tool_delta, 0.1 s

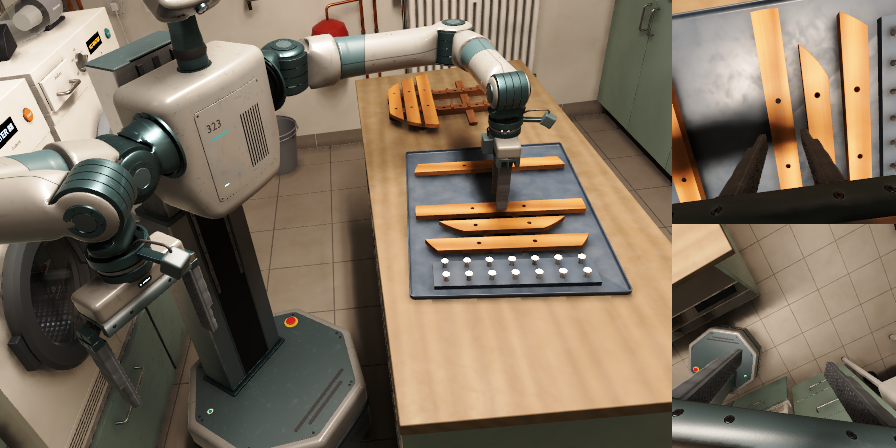R -290 548 462, 0 100 0, -56 0 -83, 128. L 286 737 1012, 0 100 0, -9 0 -100, 51. Base. Camera 791, -7 60 79, 99 12 0

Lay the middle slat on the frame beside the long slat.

R500500500500500500500 L500499521500500500500 B500500500
